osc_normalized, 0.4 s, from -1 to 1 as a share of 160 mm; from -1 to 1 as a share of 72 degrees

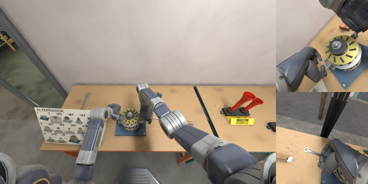R 465 -94 120, 6 -37 -93, -97 20 -14, 1, tips 17 34 107, 19 55 108, 6 45 62, -10 43 56, -22 42 50. L 476 143 149, 0 0 -100, -96 27 0, 8, tips 18 -31 106, 18 -64 108, 6 -44 74, -10 -41 66, -22 -39 60. Base. Head 0 50. Camera 111 1 838, 64 0 -77, 0 -100 0

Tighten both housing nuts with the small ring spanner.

[-0.049, 0.006, 0.000, 0.000, 0.002, -0.084, 1.00, 0.000, 0.000, 0.000, 0.000, 0.000, 0.000, 0.000, 0.000, 0.000, 0.000, 0.000, 0.000, 0.000, 0.000, 0.000, 0.000, 0.000, 0.000, 0.000, 0.000, 0.000, 0.84, 0.000, 0.000, 0.000, 0.000, 0.000, 0.000, 0.000, 0.000, 0.000, 0.000, 0.000, 0.000, 0.000, 0.000, 0.000, 0.000, 0.000, 0.000, 0.000, 0.000]
